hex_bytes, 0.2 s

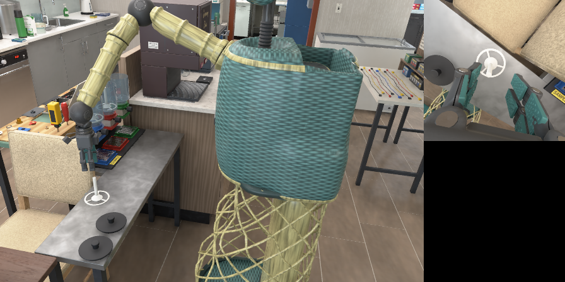R -481 773 1232, 2 100 0, -14 0 99, 56. Base. Camera 952, 2 46 89, 100 -4 0

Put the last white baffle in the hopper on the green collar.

8117AC93B8027FA7E480E800800800
